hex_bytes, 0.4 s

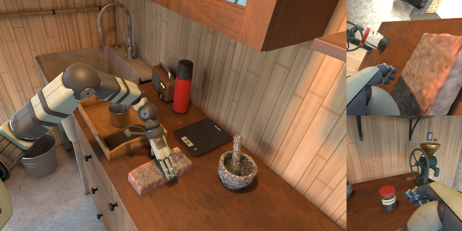R -74 443 121, 28 65 71, 95 -9 -28, 81, tips 13 -10 103, 18 89 104, 3 90 105, -11 90 102. L 8 666 568, 13 99 4, -48 3 87, 81, tips 15 24 97, 18 -108 91, 3 -105 96, -11 -105 93. Camera 705, 5 61 79, 100 -8 0

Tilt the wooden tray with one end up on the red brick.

7FC8047FF8008008000008008008008008008008008008008008008007FA8076F08187F48000008037F87FE7FC82B8257FF824815801810801
